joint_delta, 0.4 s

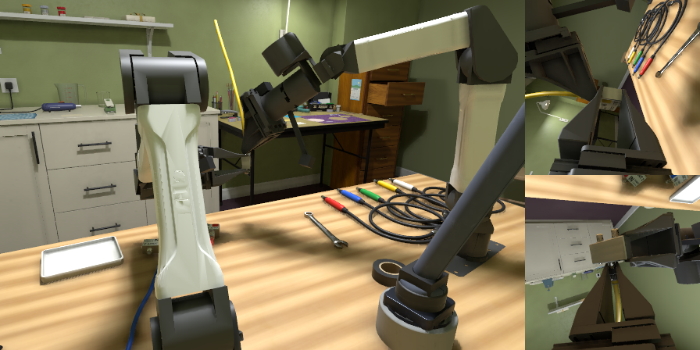R joints 44 5 101 22 102 15, 412 -1 181, 71 38 -59, -41 91 8, 11. L joints 16 31 118 -56 9 98, 391 25 159, -11 -99 -1, -17 3 -99, 27. Camera -194 421 363, 76 -58 -31, -60 -80 2

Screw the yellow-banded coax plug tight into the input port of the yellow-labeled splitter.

R581653270755794784498 L494500500500510502490
